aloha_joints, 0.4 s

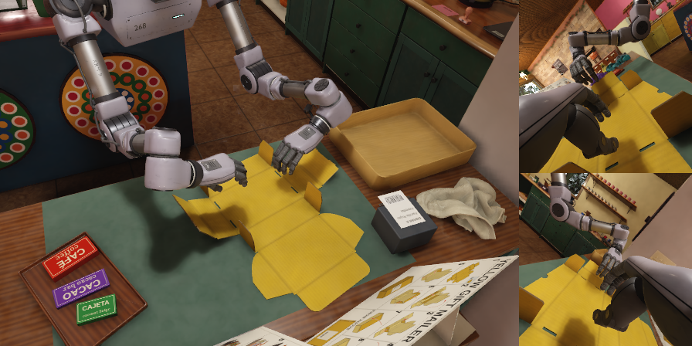R joints 29 2 96 65 -105 -58, 529 -95 135, 1 37 -93, 4 93 37, 36, tips 15 22 124, 23 72 125, 5 72 125, -13 73 122, -34 73 109. L joints 29 4 86 65 -103 -69, 534 109 78, 0 -38 -93, 0 93 -38, 37, tips 15 -20 124, 23 -72 125, 5 -72 125, -13 -73 122, -34 -73 109. Torso joints 491. Base. Camera 1093 -499 888, -51 47 -72, 63 77 5
[0.504, 0.066, 1.499, 1.138, -1.792, -1.201, 0.39, 0.015, -0.020, 0.124, 0.023, -0.072, 0.125, 0.005, -0.072, 0.125, -0.013, -0.073, 0.122, -0.034, -0.073, 0.109, 0.513, 0.039, 1.669, 1.134, -1.839, -1.012, 0.37, 0.015, 0.022, 0.124, 0.023, 0.072, 0.125, 0.005, 0.072, 0.125, -0.013, 0.073, 0.122, -0.034, 0.073, 0.109, 0.491, 0.000, 0.000, 0.000]

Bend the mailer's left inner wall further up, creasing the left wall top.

[0.538, 0.283, 1.415, 1.341, -1.805, -1.256, 0.38, 0.015, -0.021, 0.124, 0.023, -0.072, 0.125, 0.005, -0.072, 0.125, -0.013, -0.073, 0.122, -0.034, -0.073, 0.109, 0.477, -0.125, 1.552, 0.936, -1.768, -1.153, 0.37, 0.015, 0.022, 0.124, 0.023, 0.073, 0.126, 0.005, 0.072, 0.126, -0.013, 0.073, 0.122, -0.034, 0.073, 0.109, 0.491, 0.000, 0.000, 0.000]
